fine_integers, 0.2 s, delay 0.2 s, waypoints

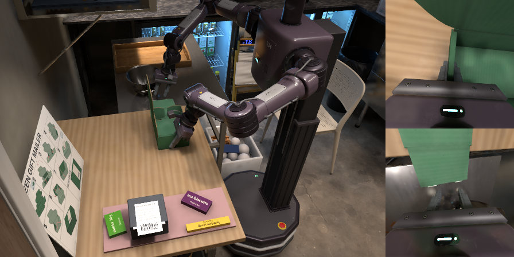R 502 -326 29, 31 0 -95, 95 1 31, 42. L 512 51 23, 50 0 -87, 0 -100 0, 9. Base. Camera 679 1021 955, -19 -73 -65, -97 23 3
50217,-32575,2935,20460,20586,3208,4227,51238,5090,2272,30325,14,8098,941,0,0,0

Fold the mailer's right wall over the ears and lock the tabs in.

50397,-32299,2742,20470,20590,3204,4227,51208,4978,1149,30198,42,8377,765,-26,-21,-5
